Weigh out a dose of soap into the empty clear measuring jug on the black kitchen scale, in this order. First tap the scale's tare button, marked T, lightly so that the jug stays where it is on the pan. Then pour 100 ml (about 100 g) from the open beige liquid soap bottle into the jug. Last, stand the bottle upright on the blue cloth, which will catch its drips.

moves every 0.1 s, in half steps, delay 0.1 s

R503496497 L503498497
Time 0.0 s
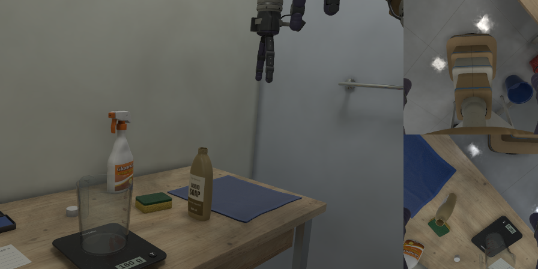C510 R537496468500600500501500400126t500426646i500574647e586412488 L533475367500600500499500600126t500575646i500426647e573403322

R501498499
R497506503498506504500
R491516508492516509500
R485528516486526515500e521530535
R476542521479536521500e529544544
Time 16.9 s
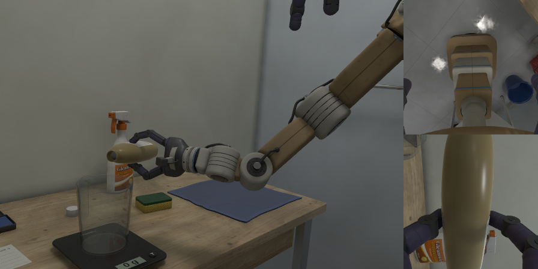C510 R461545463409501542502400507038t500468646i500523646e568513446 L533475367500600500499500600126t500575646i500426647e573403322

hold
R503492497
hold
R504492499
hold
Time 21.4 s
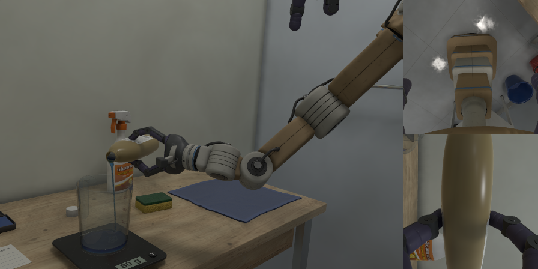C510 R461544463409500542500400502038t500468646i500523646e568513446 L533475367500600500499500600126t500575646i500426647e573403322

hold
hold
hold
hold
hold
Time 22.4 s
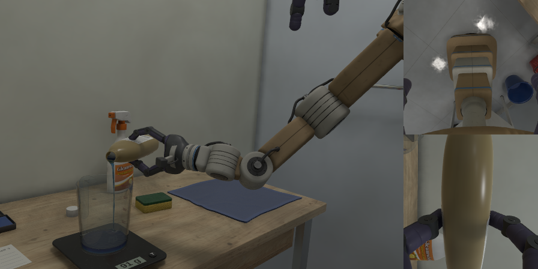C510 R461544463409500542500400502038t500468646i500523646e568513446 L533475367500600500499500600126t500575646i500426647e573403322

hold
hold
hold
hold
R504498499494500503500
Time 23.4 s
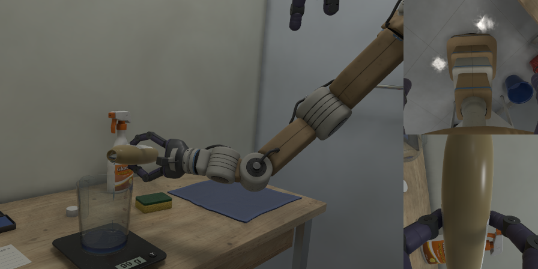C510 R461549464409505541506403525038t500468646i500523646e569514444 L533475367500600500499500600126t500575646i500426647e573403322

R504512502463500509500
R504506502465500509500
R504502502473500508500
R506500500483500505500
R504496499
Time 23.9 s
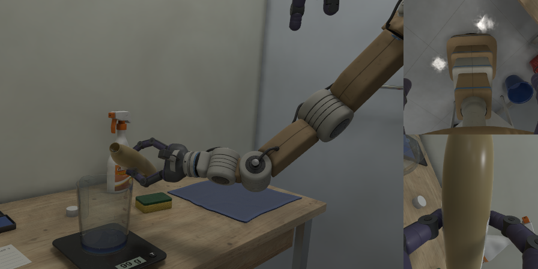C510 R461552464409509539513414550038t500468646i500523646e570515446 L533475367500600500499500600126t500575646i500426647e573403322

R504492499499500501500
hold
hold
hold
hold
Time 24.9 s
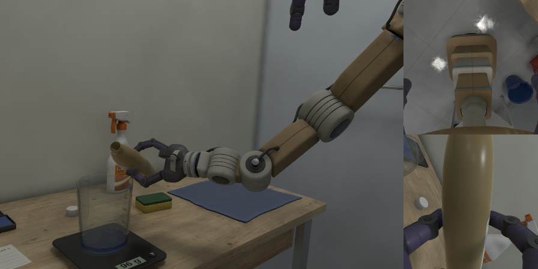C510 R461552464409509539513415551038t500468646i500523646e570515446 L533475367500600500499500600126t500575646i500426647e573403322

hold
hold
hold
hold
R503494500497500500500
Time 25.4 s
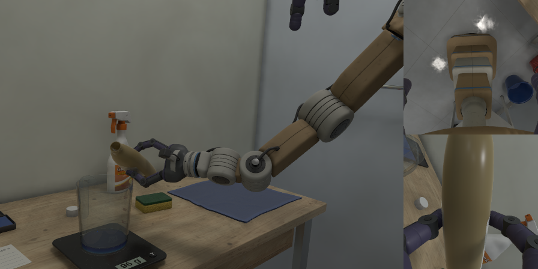C510 R461552464409509539513415551038t500468646i500523646e570515446 L533475367500600500499500600126t500575646i500426647e573403322

R504494502493500501500
R507496505483500505500e499496514
R507500507474500507500e502498517
R505502509468500510500
R507504510463500509500
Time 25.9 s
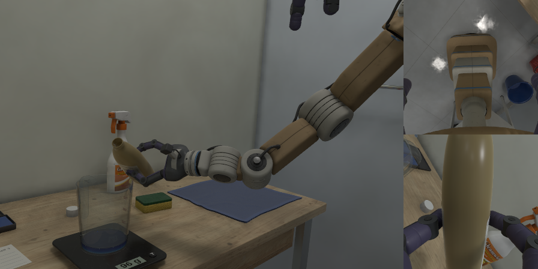C510 R461553466408512538517426565038t500468646i500523646e572515450 L533475367500600500499500600126t500575646i500426647e573403322

R507504510461500511500
R509504513464500511500
R513504518464500511500
R521502524467502511500
R540500539473506508500
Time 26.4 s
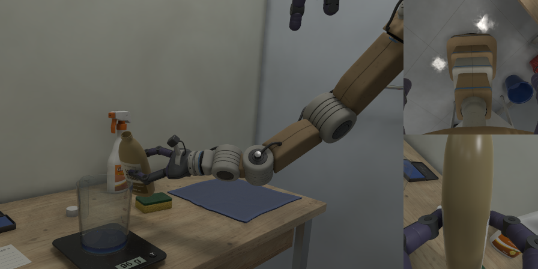C510 R464556471407515533523453585038t500468646i500523646e577517455 L533475367500600500499500600126t500575646i500426647e573403322

R561498556480510507500
R574498568485514508500e555510550
R579496574487516509500
R582496577487518509500
R583496578488518508500
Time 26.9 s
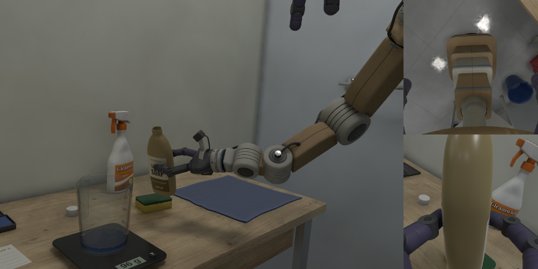C510 R482556488411515542536469588038t500468646i500523646e593520468 L533475367500600500499500600126t500575646i500426647e573403322

R582496577488516508500
R582496577488516508500
R583496578487518509500e553488538
R583496578487518509500
R582496577488516508500
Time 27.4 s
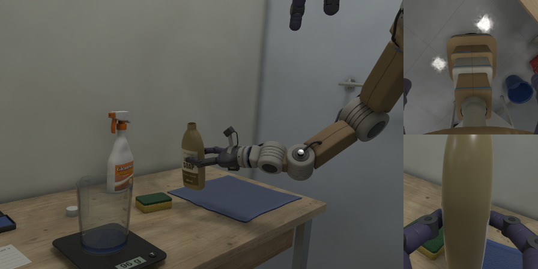C510 R503557509417515553551483584038t500468646i500523646e608518478 L533475367500600500499500600126t500575646i500426647e573403322

R582496577487516506500
R581496575487518506500
R579496574488518508500
R575500569488516508500
R565508560490512507500e523484514
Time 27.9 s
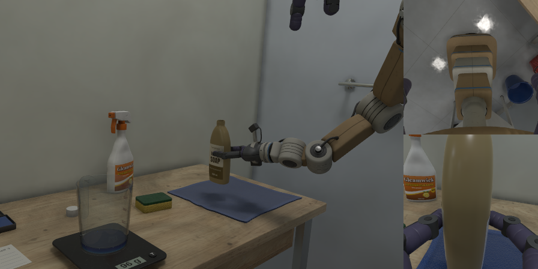C510 R523557529424517562563496578038t500468646i500523646e621513485 L533475367500600500499500600126t500575646i500426647e573403322

R546522542493510504500
R526534523
R511542506
R504538499
R502528496
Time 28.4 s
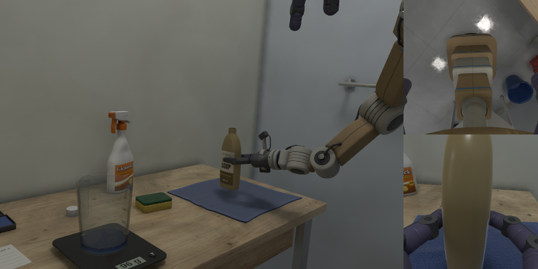C510 R529567536426518565566500575038t500468646i500523646e620516481 L533475367500600500499500600126t500575646i500426647e572403322

R502516496
hold
R503498497
hold
hold
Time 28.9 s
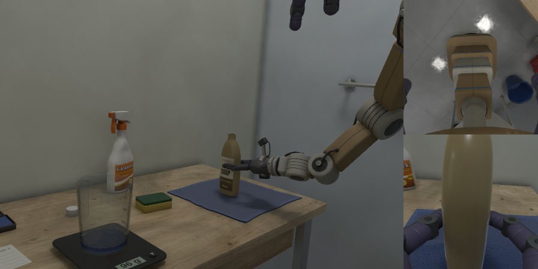C510 R530570536426518565566499575038t500468646i500523646e618517479 L533475367500600500499500600126t500575646i500426647e572403322

hold
hold
R501494499
R499494499
hold
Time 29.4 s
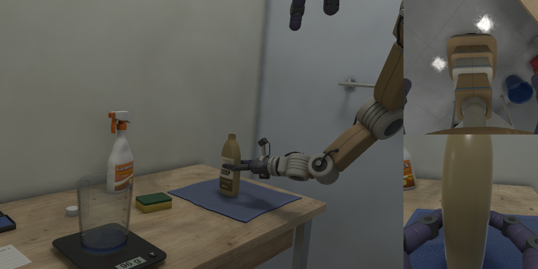C510 R529570536426518565566499575038t500468646i500523646e618517479 L533475367500600500499500600126t500575646i500426647e572403322

hold
hold
R503496497
R503500497
R503504497
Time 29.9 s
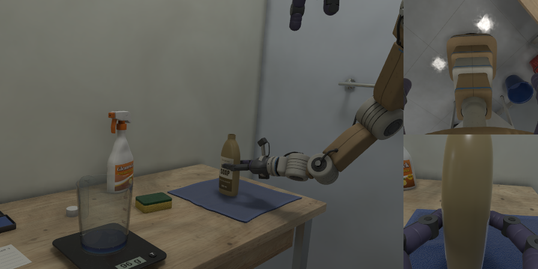C510 R529570536426518565566499575038t500468646i500523646e617517479 L533475367500600500499500600126t500575646i500426647e572403322

R503506497
R503506497
R501504499
R501506499
R503494497
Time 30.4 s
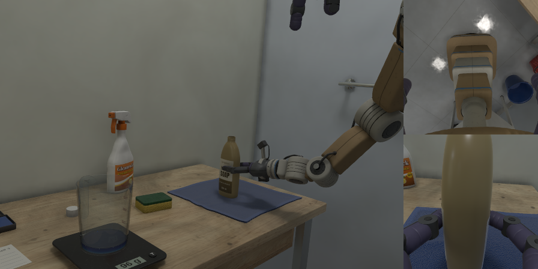C510 R529572536426517565566499575038t500468646i500523646e615519477 L533475367500600500499500600126t500575646i500426647e572403322

hold
hold
hold
hold
hold
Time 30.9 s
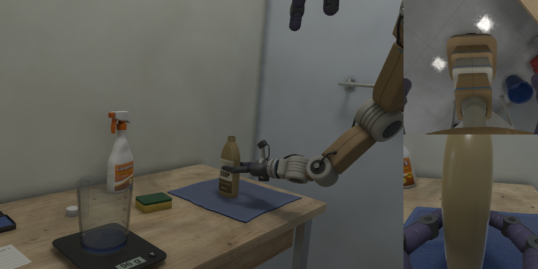C510 R529571536426518565566499575038t500468646i500523646e616518477 L533475367500600500499500600126t500575646i500426647e572403322

R501496499t500511498i500483495
Rt500501500i500498500
Rt500498500i500502500
Rt500496500i500504500
Rt500492500i500513500
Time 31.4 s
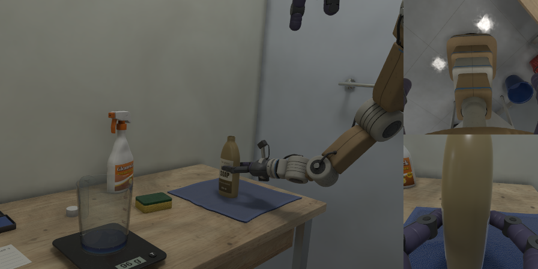C510 R529571536426518565566499575044t500465646i500526647e616518477 L533475367500600500499500600126t500575646i500426647e572403322

Rt500478499i500527499
Rt500483500i500523500
Rt500492500i500515500
hold
Rt500502500i500501500
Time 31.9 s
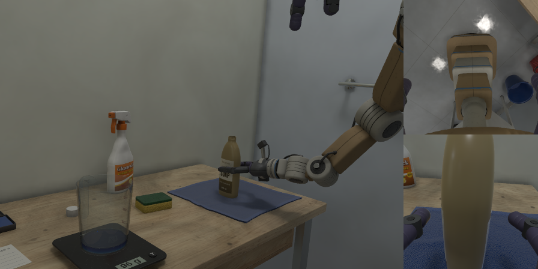C510 R529571536426518565566499575085t500449646i500550647e616518477 L533475367500600500499500600126t500575646i500426647e572403322

R503496497
hold
R506494495
R509494492
R513492488
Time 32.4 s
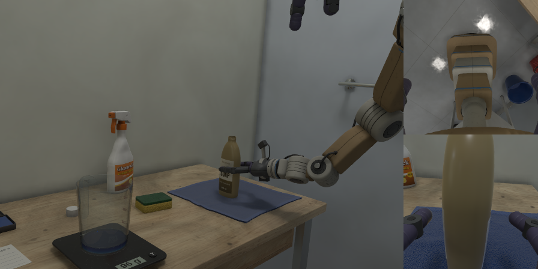C510 R530571535426518565566499575084t500449646i500550647e617518477 L533475367500600500499500600126t500575646i500426647e572403322

R519492483
R528488475
R540482464
R551474455
R560470447
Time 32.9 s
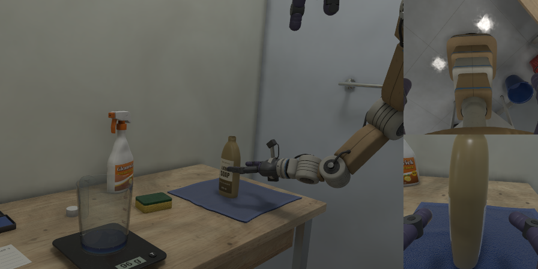C510 R538568528426518565566499575084t500449646i500550647e627516479 L533475367500600500499500600126t500575646i500426647e572403322

R558472448
R546476459
R528484475
R513492488
hold
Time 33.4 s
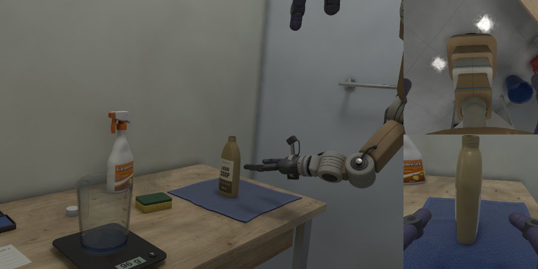C510 R547564519426518565566499575084t500449646i500550647e637513478 L533475367500600500499500600126t500575646i500426647e572403323

hold
hold
hold
hold
hold
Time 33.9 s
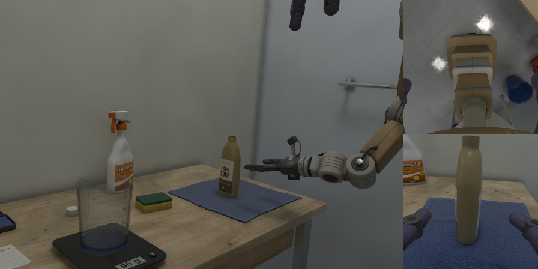C510 R547564519426518565566499575084t500449646i500550647e637513478 L533475367500600500499500600126t500575646i500426647e572403322

hold
hold
hold
hold
hold
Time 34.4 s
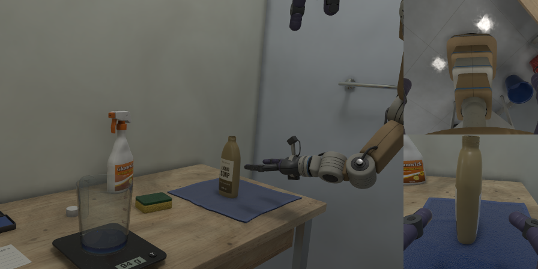C510 R547564519426518565566499575084t500449646i500550647e637513478 L533475367500600500499500600126t500575646i500426647e572403322

hold
hold
hold
hold
hold
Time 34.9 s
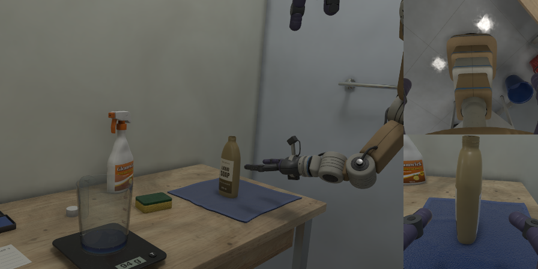C510 R547564519426518565566499575084t500449646i500550647e637513478 L533475367500600500499500600126t500575646i500426647e572403322

hold
hold
hold
hold
hold
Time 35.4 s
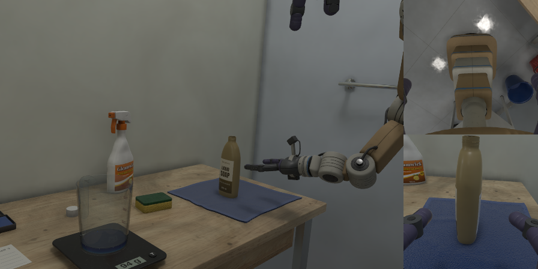C510 R547564519426518565566499575084t500449646i500550647e637513478 L533475367500600500499500600126t500575646i500426647e572403322

done
